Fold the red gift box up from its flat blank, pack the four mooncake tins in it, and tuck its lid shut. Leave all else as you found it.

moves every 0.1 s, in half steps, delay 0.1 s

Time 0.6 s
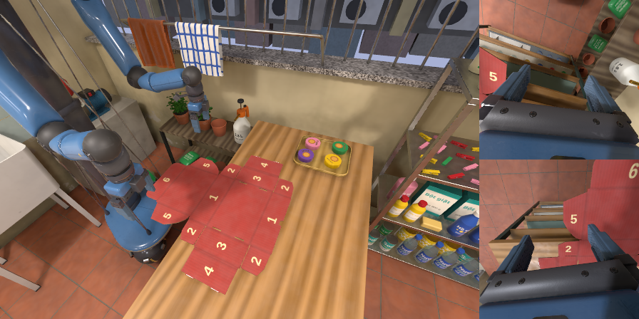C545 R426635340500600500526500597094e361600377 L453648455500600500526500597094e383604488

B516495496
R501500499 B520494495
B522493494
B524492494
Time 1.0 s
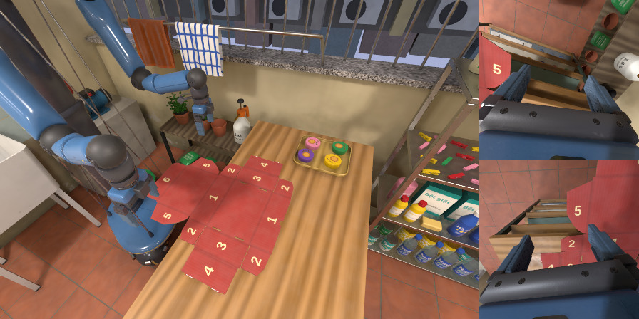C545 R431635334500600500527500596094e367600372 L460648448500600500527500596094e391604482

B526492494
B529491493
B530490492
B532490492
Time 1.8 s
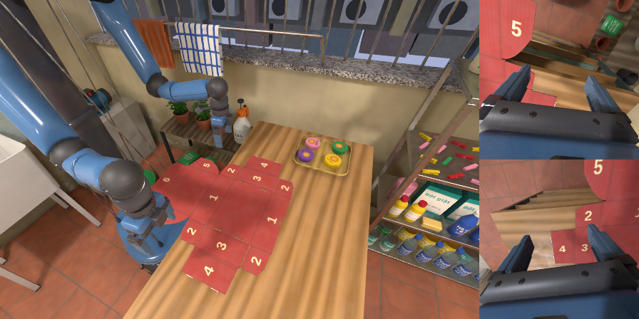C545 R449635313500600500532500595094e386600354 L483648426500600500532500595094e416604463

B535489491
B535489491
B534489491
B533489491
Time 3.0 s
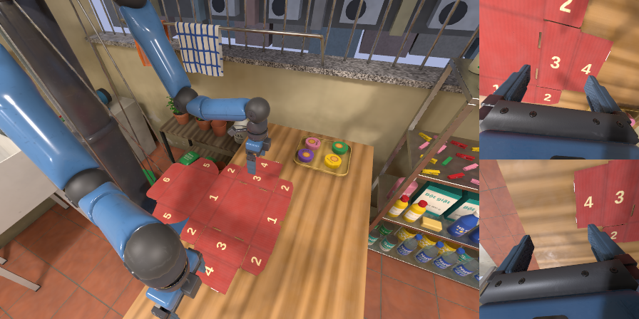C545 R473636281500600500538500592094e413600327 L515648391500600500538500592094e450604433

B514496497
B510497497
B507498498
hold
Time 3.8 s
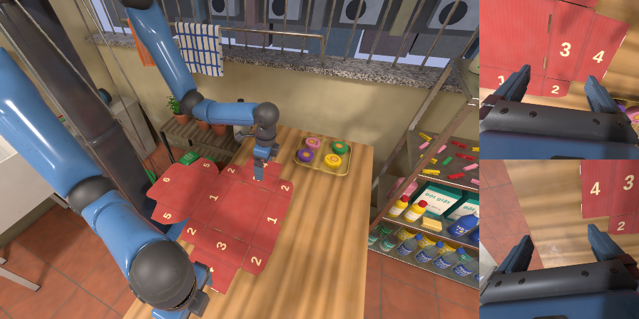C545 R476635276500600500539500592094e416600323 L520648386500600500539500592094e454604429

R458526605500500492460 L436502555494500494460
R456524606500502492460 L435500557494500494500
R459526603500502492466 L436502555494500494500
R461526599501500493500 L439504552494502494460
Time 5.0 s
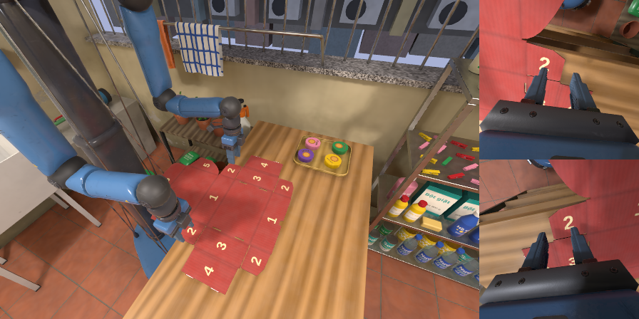C545 R456660329506600507540491591041e378611351 L491660409498600490540510591041e422611450

hold
L496498501500500500500
R496498501 L496498501
hold
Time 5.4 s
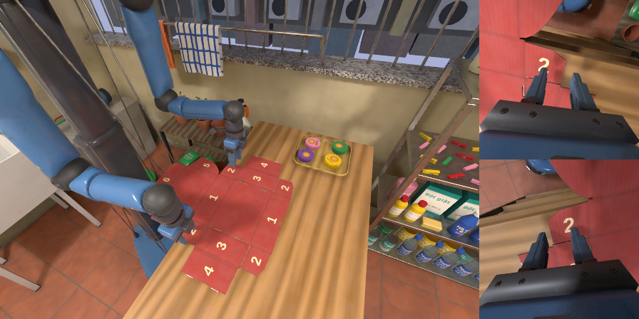C545 R457662329504599510541489591041e380611351 L492662409496599490540510591041e423611450

R501510499 L500510497
R500526500 L500526492
R497532503 L494530489500502500500
R499524507 L493522487
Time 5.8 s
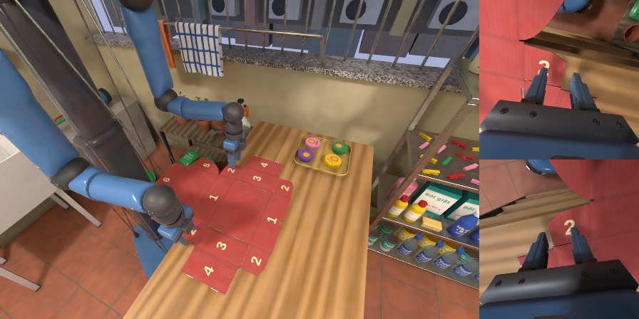C545 R456666329504599510541489591041e379611351 L491666408496599491540510591041e422611450

R501512510 L493512487
R504504513 L493504487
R506498514 L493498487
R504486510 L497488492
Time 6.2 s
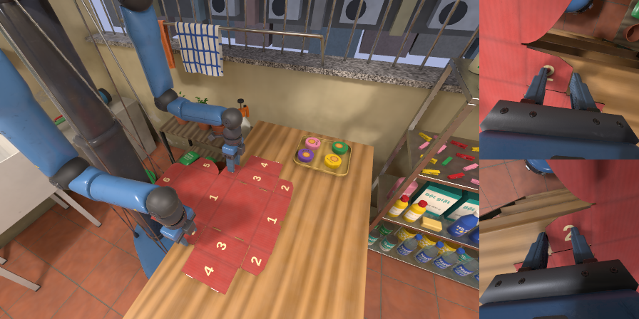C545 R456668331504600509541491591042e379611351 L490667405497600491541509591042e423611450

R506474508 L497474492
R506466511 L494466489
R507460518 L490460482496500501500
R511456528506500497500 L487456473494500503500
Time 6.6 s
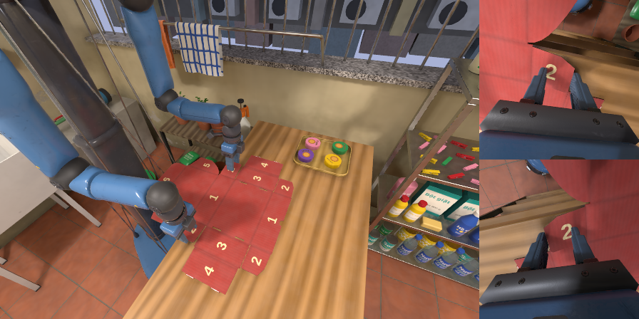C545 R457662331504600508541491591042e379611351 L490662404497600492540509591042e423611450

R518456538511500494500 L483456463489500506500
R524458549520500491500 L477458452482500510500
R528468562525498489500 L473468439476502513500
R533482569528498489500 L469482432472502514500
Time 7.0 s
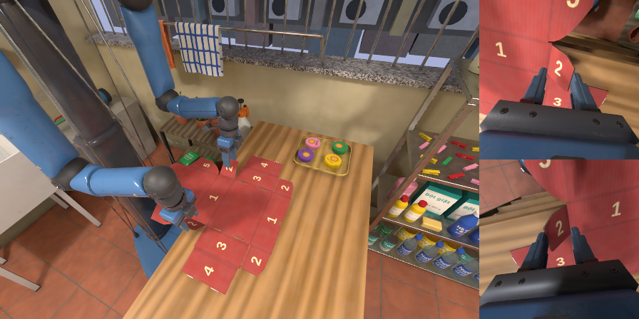C545 R460651339508598516541483590042e381611350 L486651397494599484540517590042e425611448

R533502572530500487500 L467502428470500516500
R534522571532500487500 L469524429469500517500
R526546554527500490500 L474546446476500513500
R513568524514500494500 L489568475487500507500
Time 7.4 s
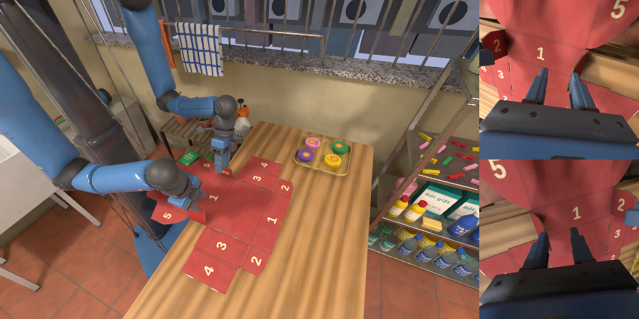C545 R466650354515593535538462584041e381611350 L480650383484592465537538585041e425611449

R506558506 L500558492
R497550497 L501552504
R494536497 L499536507
R496516499 L499516504
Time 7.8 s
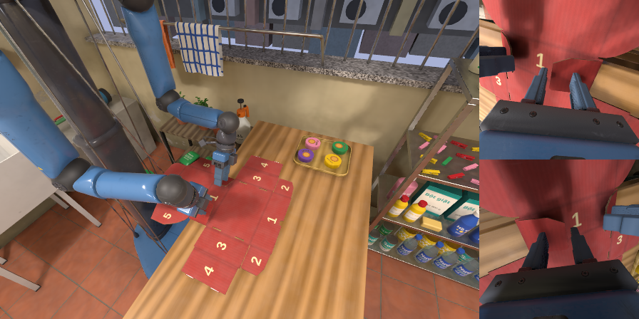C545 R468663355517591539537458583040e380611350 L479663381482591461537542583040e424611449

hold
hold
R500462497 L503462503
R497424492496500501500 L506426508504500499500
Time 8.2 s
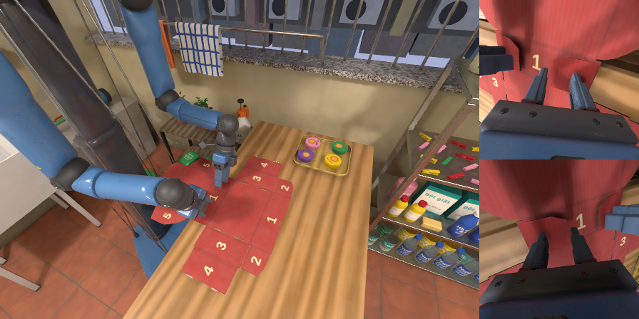C545 R467664355518591538537458583040e379611350 L479664381483590461537543583040e424611449

R490426470477500509500 L516434524524500490500
R479448448459502513500 L526466542547500484500
R473456439453504504500 L531498548557502489500
R470460442459504493500 L530516541555504496460
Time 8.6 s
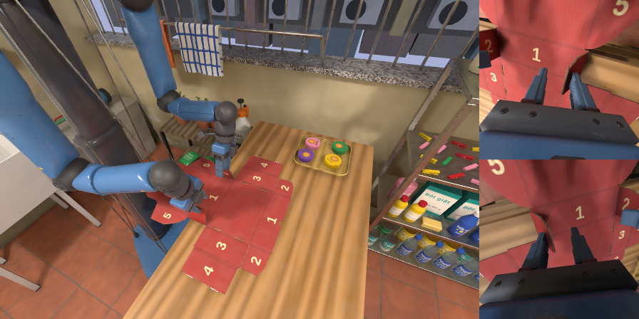C545 R464649347513597519540477589041e380611350 L483652388490598483540520590041e429611445

R480476466476504493500 L518514524535502499500
R493492487 L506502508513500499500
hold
hold
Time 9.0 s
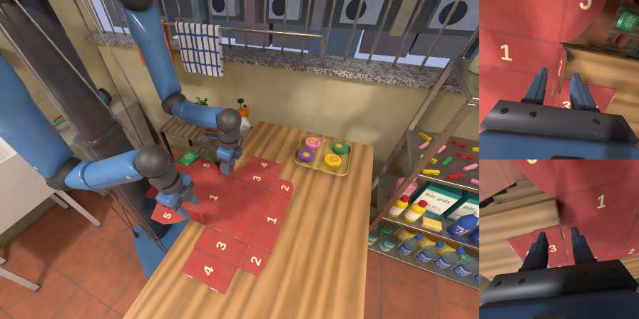C545 R461644340517598504541489591041e376611351 L486654392491599504541500591030e433610442

hold
hold
hold
hold
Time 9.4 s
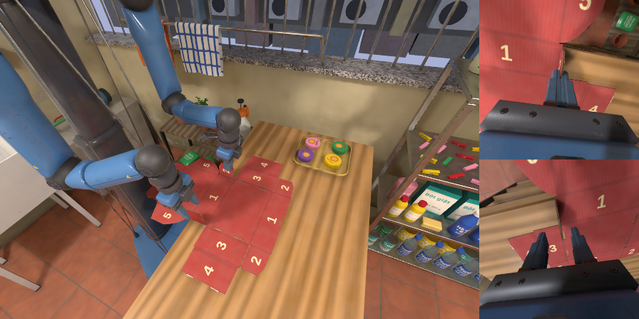C545 R461644340517598504541489591041e376611351 L486654392491599504541500591002e433610442

hold
R490500484 L507500493500506500500
R480500466500498500500 L516500484500514500500
R474502458 L525500474500524500500
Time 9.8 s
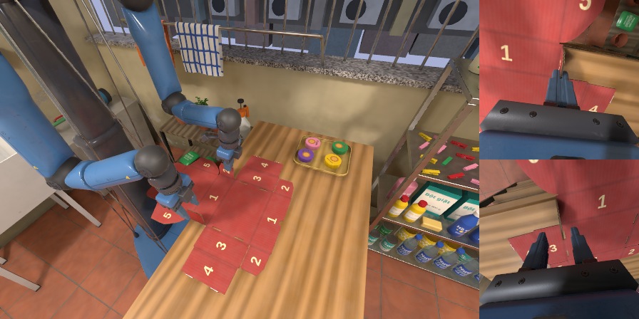C545 R460644339517598504541489591041e375611351 L487654392491599504542500591002e433610441

R474502458 L535500467500532500500
R476502459 L545502460500544500500
R479500459 L551502455500556500500
R477500460499498501500 L551502452500562500500
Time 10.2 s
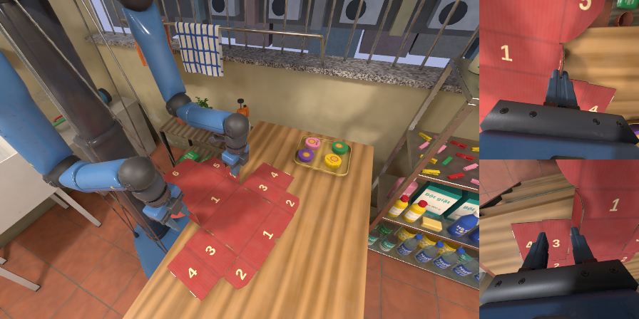C545 R455645330517598504540489591041e373610353 L494654385492599507563500577002e441608434

R476502459 L552502450499566499500
R477502458 L552502445499570499500
R479502462 L549502436500572500500
R487500476 L545502426500574500500
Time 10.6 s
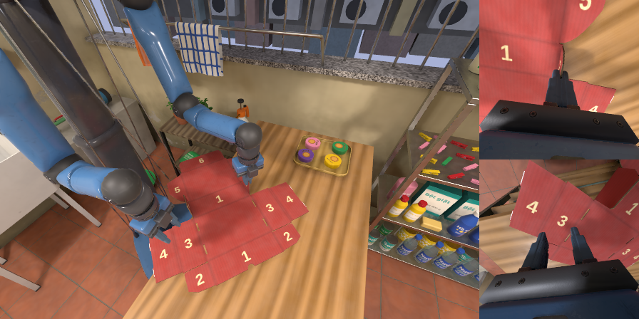C545 R449645320517598504539489591041e373610355 L507654372496599510595500530002e454601420

L538502419499574499500
L529502416499576499500
L521502417500576500500
L513502417500576500500
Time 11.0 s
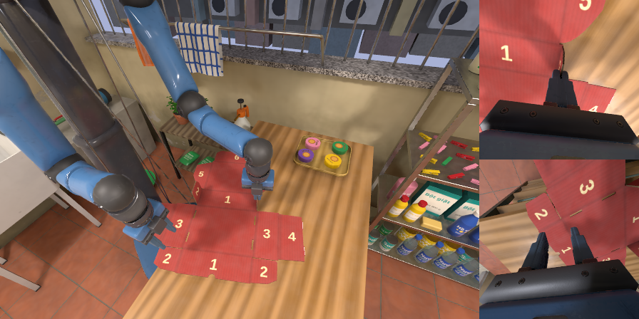C545 R448645318517599504539490591041e373610355 L515654355503599510596500473002e461592407

L504502417499576499500
L497502418499576499500
L491502424500576500500
L486502432500576500500
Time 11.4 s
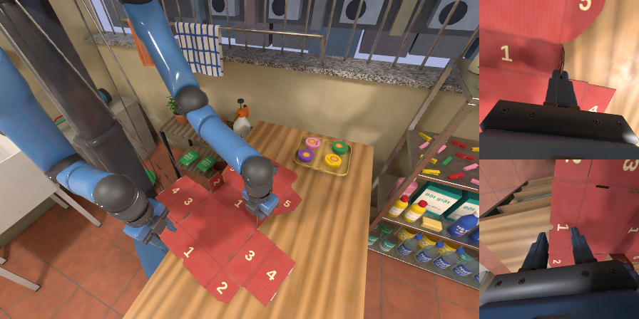C545 R448645318517599504539490591041e373610355 L516654337508599507565500424002e464581394

L481502439500572500500
L479502448499570501500
L477502455499568501500
L477502463499564501500
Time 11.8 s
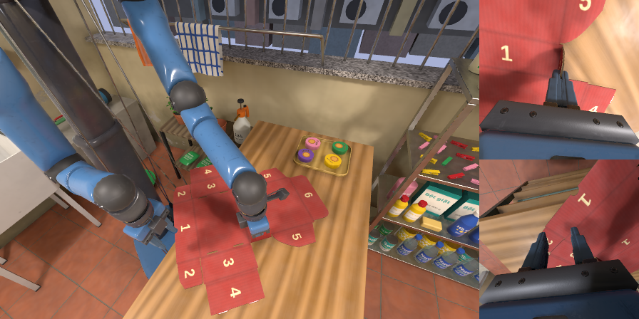C545 R448645318517599504539490591041e373610355 L512654324510599502515501401002e464574387

L479502473499558501500
L484502482499550501500
L487502487499542501500
L490502493499530501500
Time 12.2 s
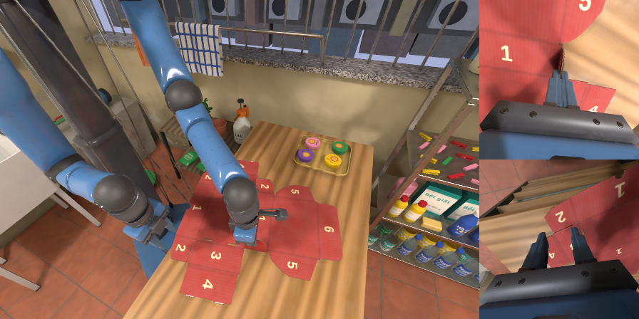C545 R448645318517599504539490591041e373610355 L508654319510599498477500403002e462574386

L493502499500520500500
L497502500500510500500
hold
hold
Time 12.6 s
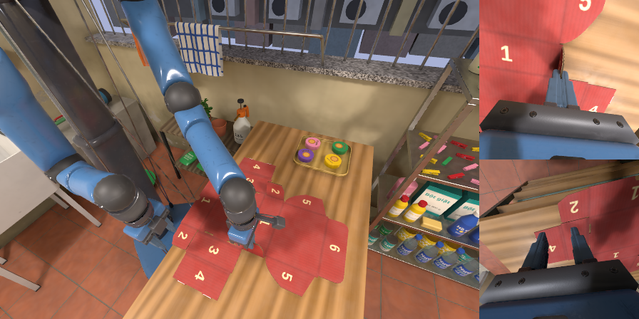C545 R448645318517599504539490591041e373610355 L506654318510599496461500408002e461575386

B501500500
B505500500
L501502501 B513500500
B521500500
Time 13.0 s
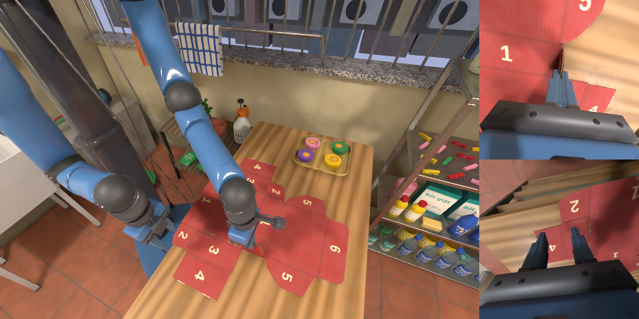C545 R449644317517598504539490591041e375610354 L507654317510599496461500408002e463576386

B526500500
B527500500
B523500500
B517500500
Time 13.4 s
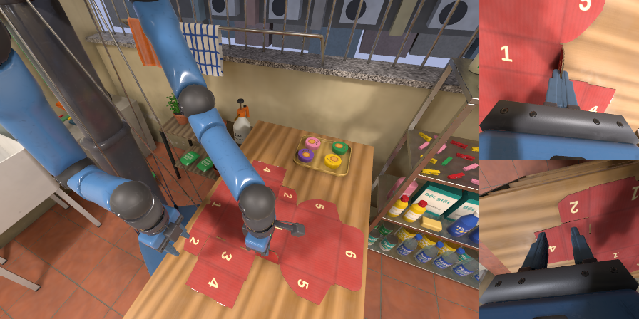C545 R460645313516599504539490591041e383610351 L518654312510599496461500408002e471576382

B508500500
hold
hold
hold
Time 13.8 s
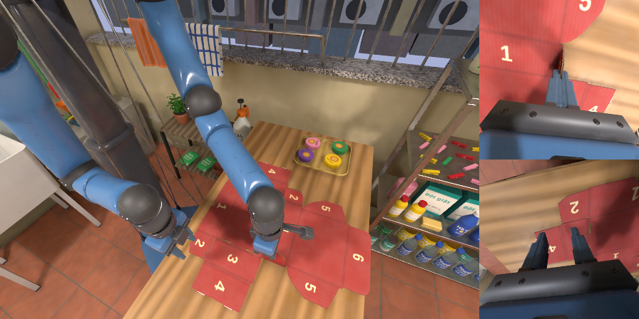C545 R462645312517599504539490591041e387610349 L521654311510599496461500408002e476576381

hold
hold
hold
hold
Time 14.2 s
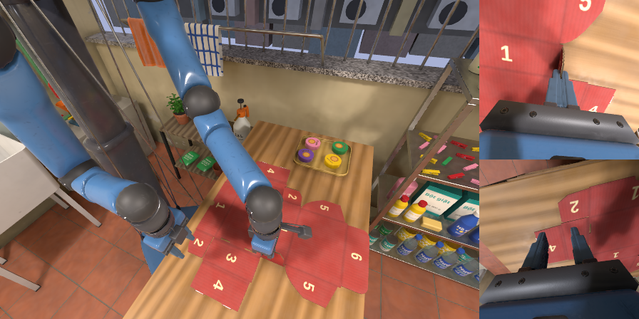C545 R462645312517599504539490591041e387610349 L521654311510599496461500408002e475576381

hold
L500498500500500500538
hold
hold
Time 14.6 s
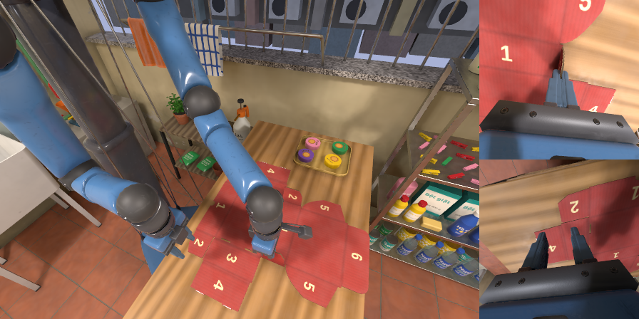C545 R462645312517599504539490591041e387610349 L521654311510599496461500408007e475576381

hold
hold
hold
hold
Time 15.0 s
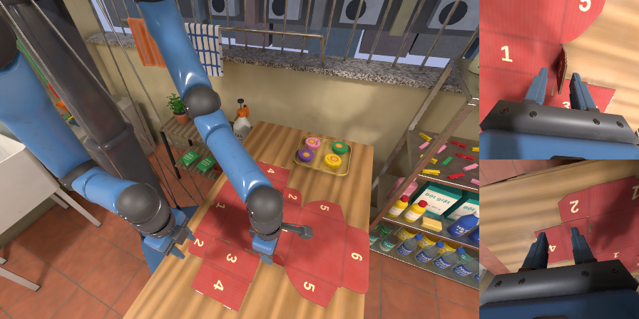C545 R462645312517599504539490591041e387610349 L521654311510599496461500408040e476576381

hold
L487478510500492500500
L472456520499484501500
L466456537496468501500
L470474561494436503500
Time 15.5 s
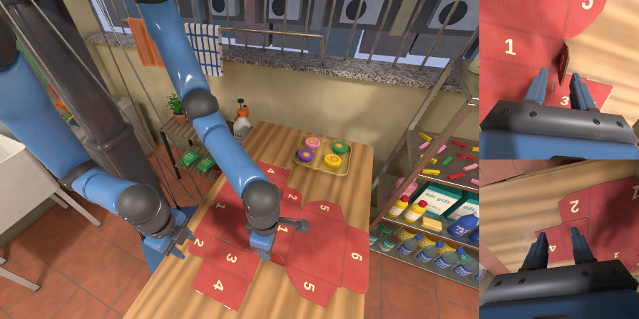C545 R463645312517599504539490591041e387610349 L517648314510599496470499405040e471585388

L473492581493410504500
L478500585492400506500
L478500588492398506500
L479502589492398506500
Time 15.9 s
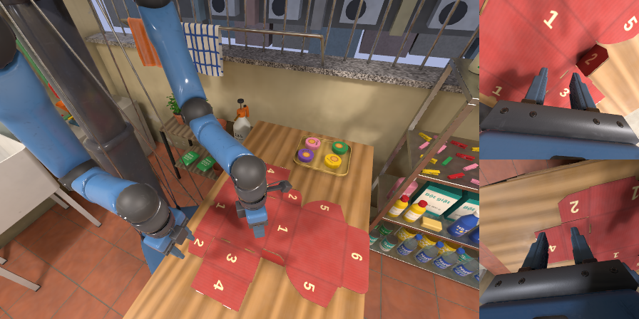C545 R462645312517599504539490591041e387610349 L512646328510599495525493404040e465596399

L479504592490400504500
L480504593492402503500
L480504596493402504500
L482506598492402506500
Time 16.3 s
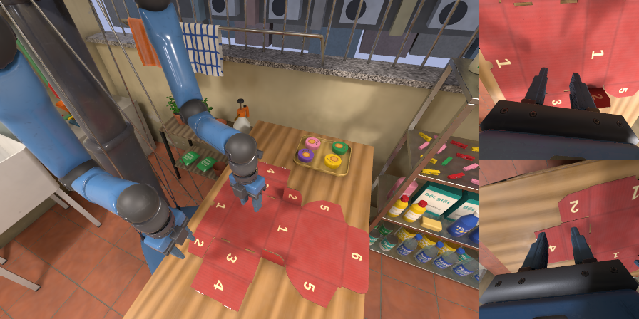C545 R462645312517599504539490591041e387610349 L508646348510599495585489448040e458605416

R501506501 L482510600492404506500
R504522507501500504500 L482510600492404506500
R506534511503498508500 L482510600493404504500
R507538513504498510500 L483512599493404504500
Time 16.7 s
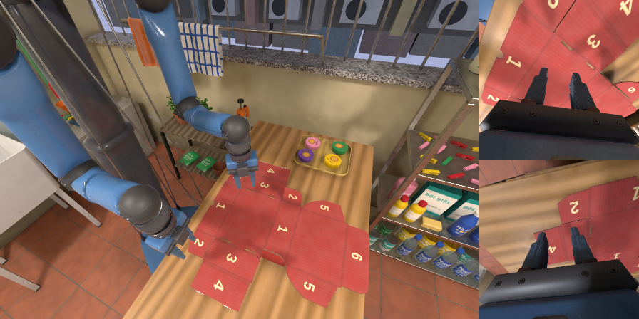C545 R463648313514599505539490591041e388610349 L503648372510599495596492528040e445610436

R506538511504500507500 L486518593492410506500
R506538511504500507500 L490528581492420511500
R507538513503498508500 L492542565492434517500
R507538513503498508500 L497558551493448521500
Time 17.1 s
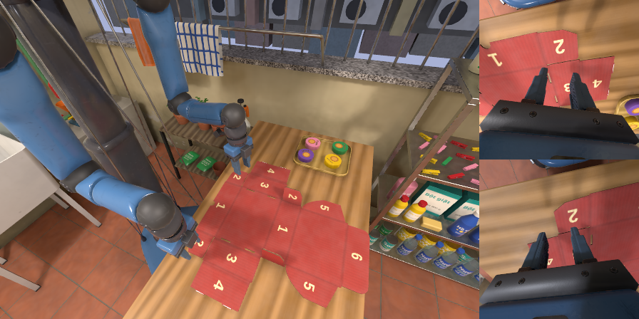C545 R464657316508599508539489591041e390611347 L500653392506600494560501580040e435611445

R506534511503500506500 L500558537493462521500
R504518504503500503500 L500532517497480511500
hold
hold
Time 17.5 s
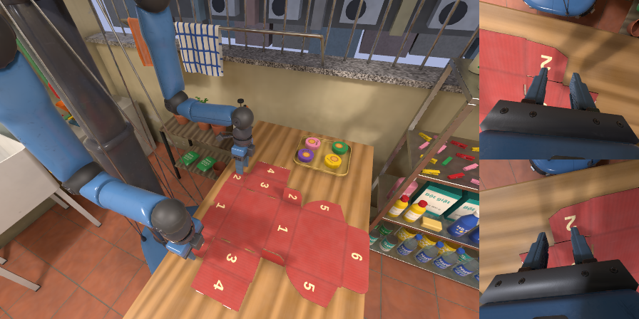C545 R466662317504599510539489591041e391611346 L500662398496599490539511592040e434611446

hold
hold
R497516503 L497516497
R496532507 L493532496
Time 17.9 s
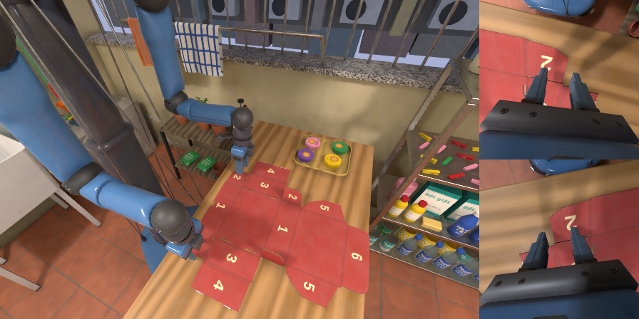C545 R465662317504599510539489591041e391611346 L499662398496599491539510592040e434611446

R499530510 L490530493
R501518510 L491518492
R501508513 L491508489
R504504516 L491504486499500501500
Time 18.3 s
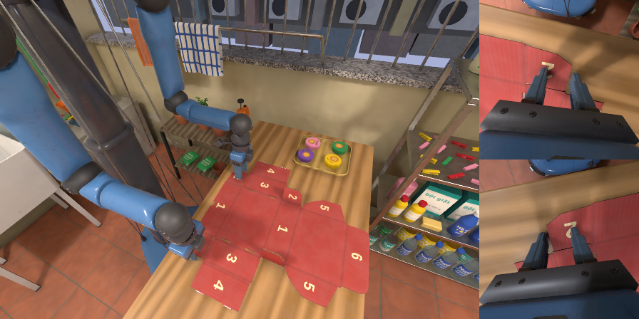C545 R465667319504599509539490591041e390610346 L498668396497600491539509592040e434611446

R504496513 L494494489
R504484510 L496482493
R506470511 L496470490
R506464514 L493464484
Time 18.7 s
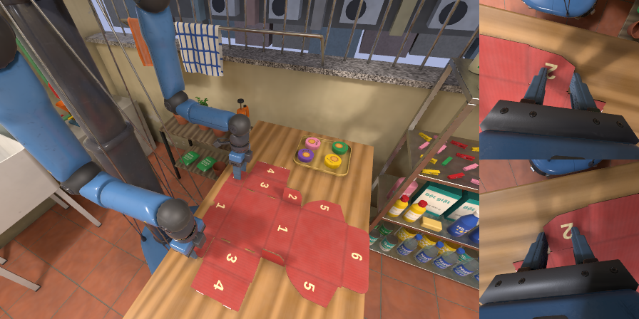C545 R465666320504600508539491592042e390611346 L497666395496600492539509592041e434611446

R509458523 L490458476
R513454532508500497500 L486456469492500503500
R520456545516498493500 L480456455484502507500
R526462557524498490500 L476462442477502511500
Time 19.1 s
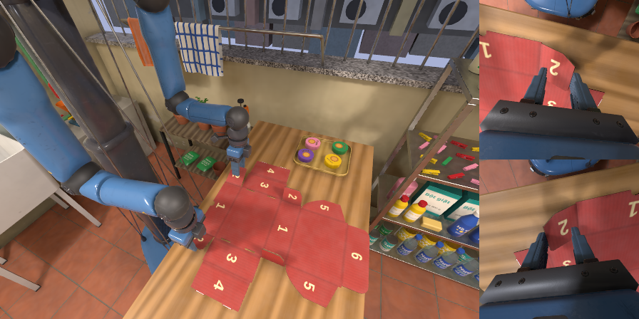C545 R467657323504600509539490591042e391611346 L496657392497600491538510592042e435611446

R531476568528500489500 L472476432472502514500
R533494572530500487500 L469494427469502514500
R533516572532500487500 L469516427469500514500
R530536566532500487500 L472536435470500516500
